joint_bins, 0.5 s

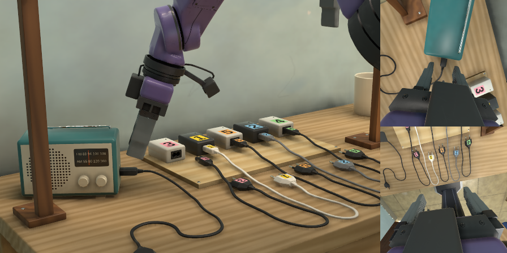R joints 133 20 78 107 99 101 -131, 359 9 292, 0 0 -100, 0 -100 0, 94. L joints 133 -14 -8 93 5 -37 78, 578 279 77, 18 28 -94, 85 -53 0, 48. Torso joints 694. Camera -326 769 393, 80 -53 -27, -55 -83 -1

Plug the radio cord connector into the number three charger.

128 128 128 128 128 128 128 255 112 128 123 119 126 135 128 102 128
